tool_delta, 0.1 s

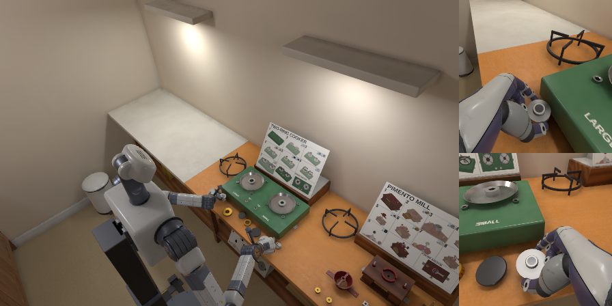R 30 1437 913, -12 80 59, 98 0 20, 34, tips 15 13 124, 15 80 125, 6 44 67, -10 40 60, -21 39 54. L -205 1434 1244, 52 79 32, 52 0 -85, 24, tips 15 -19 124, 16 -72 125, 6 -43 67, -10 -40 60, -21 -39 54. Base. Camera 2323, -7 66 75, 99 11 0

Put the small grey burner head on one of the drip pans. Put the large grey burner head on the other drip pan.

R500500500500500500485t502518497i502482497m500500497r500500499l500501498 L517500479497500504486t501483497i502517496m500500497r500499498l500499498 B500500500
